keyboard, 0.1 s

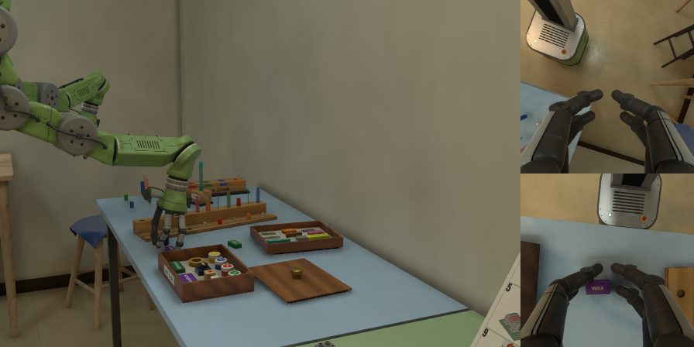R -262 543 1592, -23 97 -13, -51 0 86, 10, tips 18 -13 146, 18 13 147, -18 19 147, -18 -54 147. L -652 400 2155, -27 95 -16, -67 -6 74, 11, tips 18 13 147, 18 -14 147, -18 -26 147, -18 28 147. Base. Camera 572, 0 21 98, 100 -1 0

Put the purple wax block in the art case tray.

R> x1
